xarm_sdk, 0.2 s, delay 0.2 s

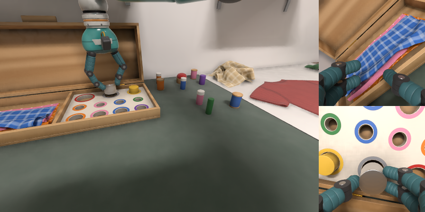R 614 -60 59, 0 -1 -100, -15 99 -1, 29, tips 0 -24 145, 12 23 146, -12 23 147. L 485 243 84, 88 -10 -47, -41 -66 -63, 29, tips 0 24 145, 12 -23 147, -12 -23 147. Base. Head -24 30. Camera 183 -37 209, 79 -35 -50, -41 -91 0
right.set_servo_cartesian([614.3, -59.7, 59.3, -179.2, -0.2, -171.3])
right.set_gripper_position(198)
right.move_thumb(0.0, -23.7, 145.4)
right.move_index(11.5, 22.5, 146.5)
right.move_middle(-11.5, 23.1, 146.5)
left.set_servo_cartesian([485.3, 243.2, 83.8, -126.6, -38.4, -71.5])
left.set_gripper_position(197)
left.move_thumb(0.0, 23.7, 145.4)
left.move_index(11.5, -22.6, 146.6)
left.move_middle(-11.5, -22.6, 146.7)
base.move(0.0, 0.0, 0.0)
head.move(-23.9, 30.0)

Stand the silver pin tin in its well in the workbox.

right.set_servo_cartesian([613.6, -59.5, 51.6, -179.2, -0.2, -171.3])
right.set_gripper_position(99)
right.move_thumb(0.0, -17.5, 143.1)
right.move_index(11.5, 18.7, 144.9)
right.move_middle(-11.5, 17.5, 145.3)
left.set_gripper_position(201)
left.move_thumb(0.0, 23.8, 145.4)
left.move_index(11.5, -23.5, 146.8)
left.move_middle(-11.5, -22.9, 146.2)
base.move(0.2, -0.1, 0.0)
